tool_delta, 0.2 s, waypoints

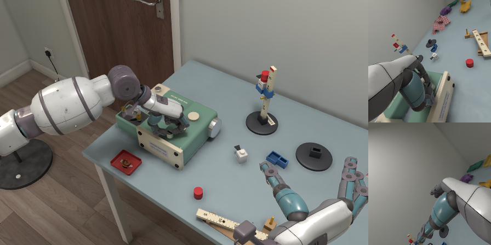R 209 481 338, 12 15 98, 99 -13 -10, 119, tips 21 -14 152, 30 130 154, 6 130 155. L -65 814 726, 3 100 0, -99 3 -16, 6, tips 24 -38 133, 27 -74 135, 9 -55 79. Base. Camera 931, -2 72 69, 100 2 0

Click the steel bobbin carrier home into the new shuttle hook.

R500500500t500500500 L475519489500500500494t502482492i503517491m500500500 B500500500
